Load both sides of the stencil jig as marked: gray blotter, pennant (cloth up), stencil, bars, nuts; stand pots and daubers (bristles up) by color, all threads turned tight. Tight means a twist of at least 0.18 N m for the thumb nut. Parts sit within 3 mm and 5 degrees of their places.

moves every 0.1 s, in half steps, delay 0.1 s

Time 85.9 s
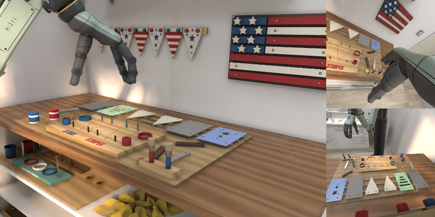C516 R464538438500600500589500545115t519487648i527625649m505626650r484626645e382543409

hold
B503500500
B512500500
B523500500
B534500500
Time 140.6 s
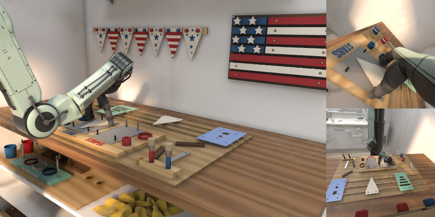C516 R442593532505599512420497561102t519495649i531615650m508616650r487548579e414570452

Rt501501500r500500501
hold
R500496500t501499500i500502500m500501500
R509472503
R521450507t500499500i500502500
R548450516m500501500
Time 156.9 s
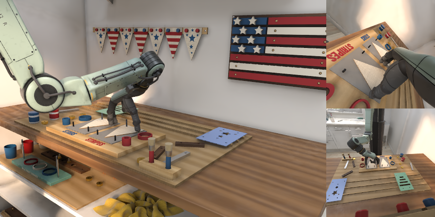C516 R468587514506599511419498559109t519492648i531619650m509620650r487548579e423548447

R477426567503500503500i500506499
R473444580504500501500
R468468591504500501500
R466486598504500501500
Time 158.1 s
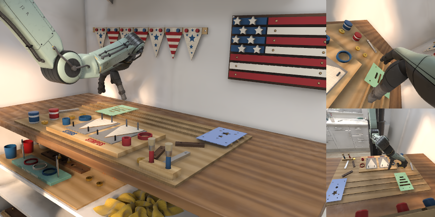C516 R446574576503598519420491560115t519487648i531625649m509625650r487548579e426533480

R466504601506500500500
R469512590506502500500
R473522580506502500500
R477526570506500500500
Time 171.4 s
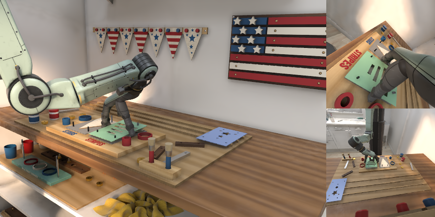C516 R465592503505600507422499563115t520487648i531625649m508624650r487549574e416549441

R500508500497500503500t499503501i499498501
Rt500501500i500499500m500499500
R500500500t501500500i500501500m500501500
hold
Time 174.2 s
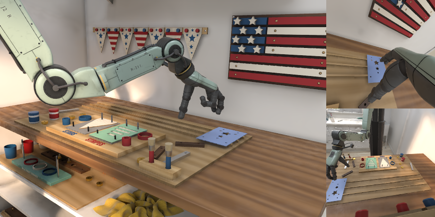C516 R540575499504599514596492526115t519487647i531624650m508626650r487549579e434542445

R571502496504562496500
R571500496503562494500
R571500496501562496500
R562500499501556496500
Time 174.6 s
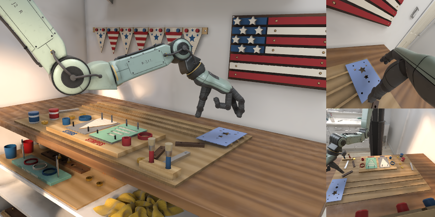C516 R556575498514598514597490479115t519487647i531624650m508626650r487549579e444534454

R557500499501550496500m500499500
R548500499500544494500
R542498499499538496500
R534500499499530499500
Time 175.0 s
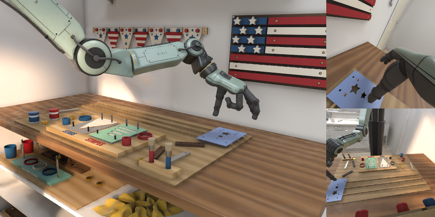C516 R569575497521597510583488445115t519487647i531624650m508626650r487549579e456521463

R520498500499518499500
R506500500
hold
hold
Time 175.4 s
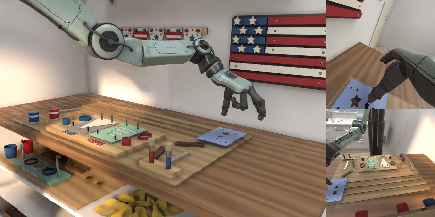C516 R573575497522597507576487436115t519487647i531624650m508625650r487549579e460515466

R500500500500500500500
R500510500e500508500
R500524500e500524500
R500540500e500538500
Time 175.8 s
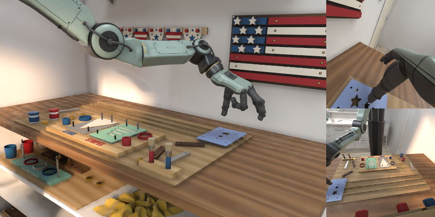C516 R573576497522597507576487436115t519487647i531624650m508625650r487549579e460517466

R500548500e500542500
R500548500e500540500
R500544500e500538500
R500532500e500540500
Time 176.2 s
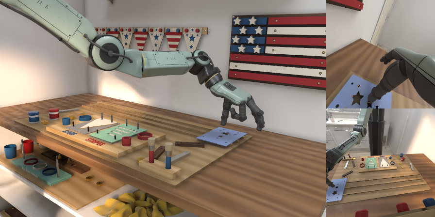C516 R573586497522597507576487436115t519487647i531624650m508625650r487549579e460526466

Re499532499
hold
hold
hold
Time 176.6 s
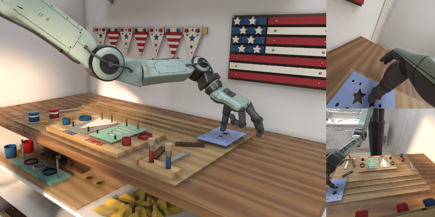C516 R573589497522597507576487436115t519487647i531624650m508625650r487549579e460530466

R500502500
hold
R499512501
R497524503501500499500
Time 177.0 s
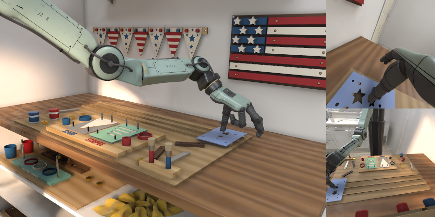C516 R573590497522597507576487436115t519487647i531624650m508625650r487549579e460530466

R499526501
R500520500
R496510493
R488508486
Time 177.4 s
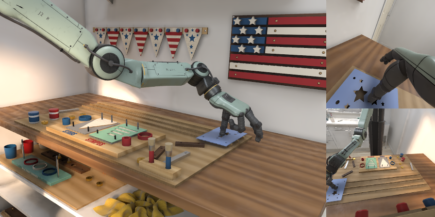C516 R572594497523597508576487436115t519486647i531624650m508625650r487549579e460530466

R484506482
R483506481
R484506482
R484504482t497502500
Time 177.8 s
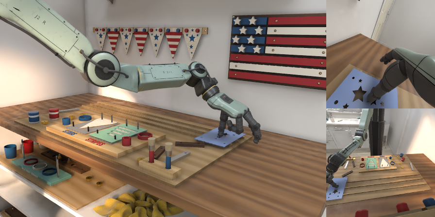C516 R570594494523597508576488436115t521486647i531624650m508625650r487549579e456536463

R488500486
R494494494
R493490507496500507500t498501500
R485488519495500514500t500499500
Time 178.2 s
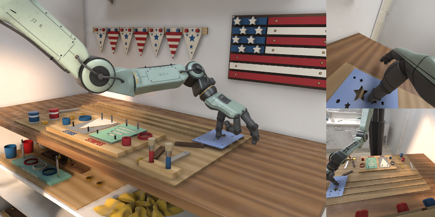C516 R567593492522597508576488436115t519488647i531624650m508625650r487549579e455538462

R476490527493498519500
R472498532492498523500t501499500
R474502533493500524500
R475506532493500524500
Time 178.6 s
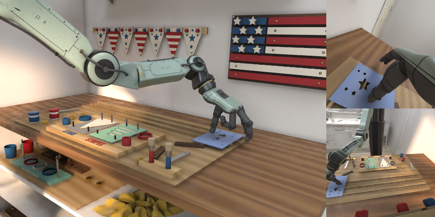C516 R562592498507600503577496437115t519487647i531624650m508625650r487549579e459530468

R475506529493498521500
R481504523495498517500
R489502512496500510500
hold
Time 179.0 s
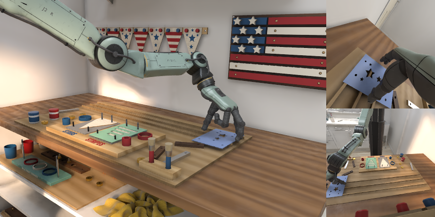C516 R556593503493600498578504437115t519487647i531624650m508625650r487549579e463521474

hold
hold
R500510500
R501518499501500501500
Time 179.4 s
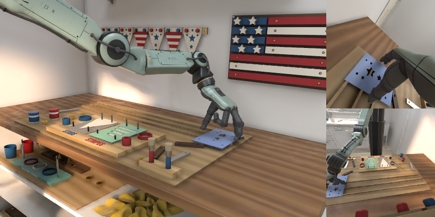C516 R556593503493600497578504437115t519487647i531624650m508625650r487549579e463521474

R501518499
R501512501
R497506503
R496500504
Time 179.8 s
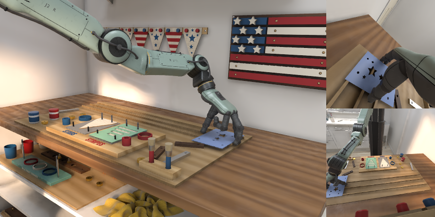C516 R556597503492600498578505437115t519487647i531624650m508625650r487549579e464519474

R494504503497500497500
R497506503496500493500
R499508501496500493500
R500508500496498496500i500502499
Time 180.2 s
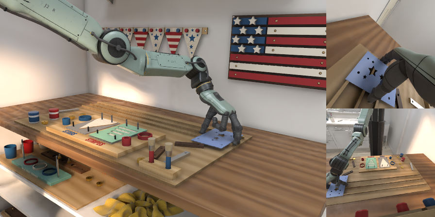C516 R556598504495600496578501437115t519486647i531624650m508625650r487549579e463520475

R500506500497500497500
R499504499499500499500t500502501
R499504499t501503501i500503499
Ri500504499
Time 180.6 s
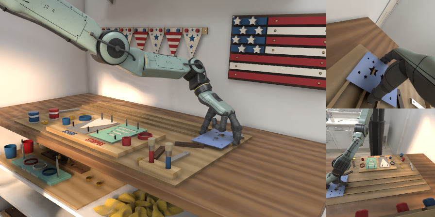C516 R556598504497600494578499437115t519484647i531623650m508625650r487549579e462521475

Ri500502499m500498500
R499500499t500502501m500494500
R499498499
R500498500t499505502i500495502m500499501
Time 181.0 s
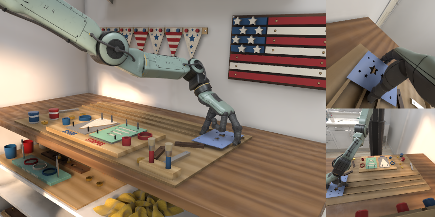C516 R555598504497600494578499437115t520486647i531626649m508624649r487549579e462521475

Rt500508503i500495502r500500498
Rr500500496
R501498499t500506502m500498500
Rm500497500r500501497
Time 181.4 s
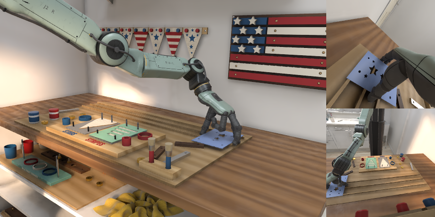C516 R555598504497600494578499437115t520488648i531625649m508625650r487549576e462521475

hold
hold
R499498501
hold
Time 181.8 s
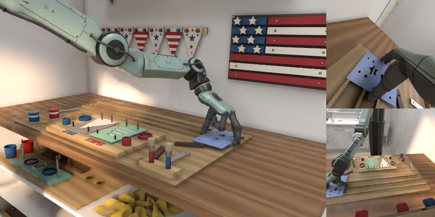C516 R556598504497600494578499437115t519487648i531624650m508624650r487550574e462521475

R500498500
hold
R500496500
R500492500
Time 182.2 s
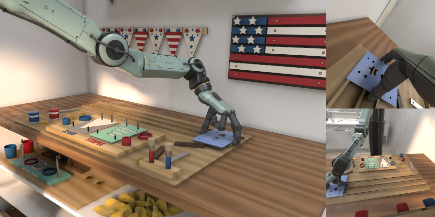C516 R556597504497600494578499437115t519487648i531624650m508624650r487550574e462521475

R500488500
R500482500
R500476500t501506502r500500499
R500470500
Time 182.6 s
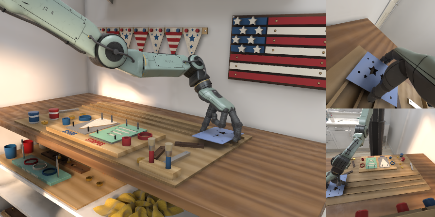C516 R556594504497600494578499437115t520487648i531624650m508624650r487550574e461523474

R499470499
R499480499
hold
hold
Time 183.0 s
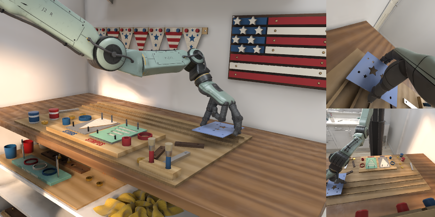C516 R555589504497600494578499437115t520487648i531624650m508624650r487550573e460524474

hold
hold
R500492500e501490501
R500480500e501478501
R500466500e501464501
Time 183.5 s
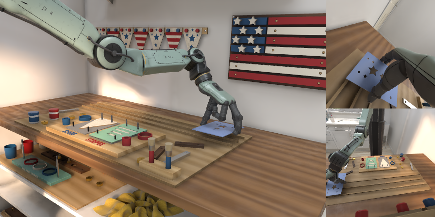C516 R556587504497600494578499437115t520487648i531624650m508624650r487550573e460522474

R500456500e500458500
R500446500e500458500
R499450499e500460500
R500454500e500458500
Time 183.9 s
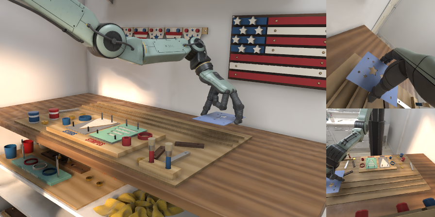C516 R556576504497600494578499437115t520487648i531624650m508624650r487550573e460513474

R500458500e500458500
R500458500e500458500
R500458500e500458500
R500460500e501458501
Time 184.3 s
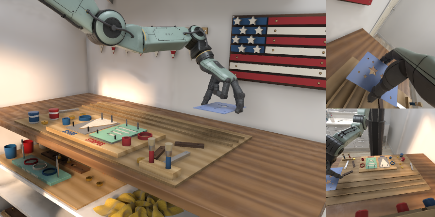C516 R556567504497600494578499437115t520487648i531624650m508624650r487550573e460504474

R500460500e500458500
R500460500e500458500
R500458500e500458500
R500462500e500458500
